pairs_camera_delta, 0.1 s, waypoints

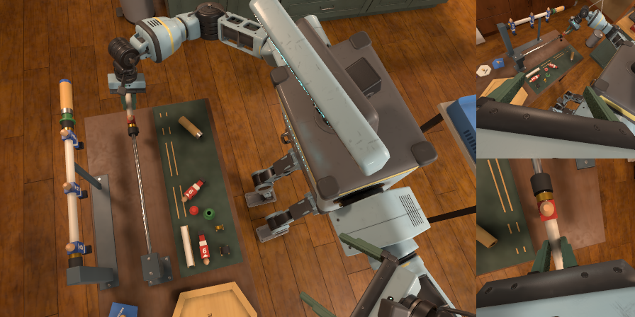R -382 -186 1045, -20 62 76, -93 12 -34, 20. L 152 186 501, -61 -25 75, 62 -74 26, 110. Base. Camera 1075, 9 -36 -93

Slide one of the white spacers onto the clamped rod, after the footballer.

R: position x=+8 y=+29 z=-11 rotation rx=-0.1 ry=+0.0 rz=+0.0 grip=-19 | L: position x=+0 y=+0 z=+0 rotation rx=+0.1 ry=+0.1 rz=-0.1 | base forward=+0 left=+0 turn_left=+0.0
